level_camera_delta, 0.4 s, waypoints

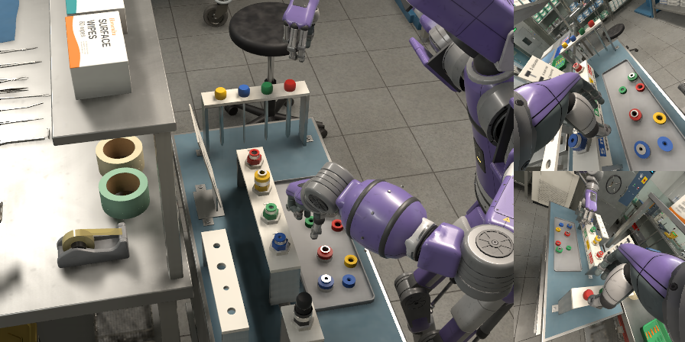R 111 996 1494, -1 100 0, -39 0 -92, 41, tips 15 19 125, 23 75 126, 7 75 125, -10 40 66. L 112 1128 1076, -1 100 -1, 33 0 -94, 42, tips 15 -18 125, 24 -76 126, 6 -75 126, -10 -40 66. Base. Camera 1268, 0 68 74, 100 -1 0

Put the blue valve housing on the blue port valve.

R500500500500500500499t500500500i500500500m500499500r500500500 L535546456501443500501t500500500m500500500r500500500
